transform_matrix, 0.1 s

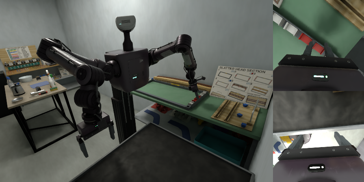R 387 -477 1041, 0 0 -100, 0 -100 0, 110. L 373 456 878, 27 18 -94, 52 -85 -2, 40. Base. Camera 809 -625 1441, -69 60 -40, 69 72 -9
right matrix: 1.000 0.000 -0.002 0.387 0.000 -1.000 0.002 -0.477 -0.002 -0.002 -1.000 1.041; gripper: 0.110
left matrix: 0.810 0.519 0.272 0.373 0.486 -0.854 0.185 0.456 0.329 -0.018 -0.944 0.878; gripper: 0.040
base: 0.000 0.000 0.000

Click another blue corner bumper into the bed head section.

right matrix: 1.000 0.000 -0.002 0.387 0.000 -1.000 0.001 -0.477 -0.002 -0.001 -1.000 1.041
left matrix: 0.855 0.435 0.281 0.438 0.407 -0.900 0.154 0.435 0.320 -0.017 -0.947 0.878
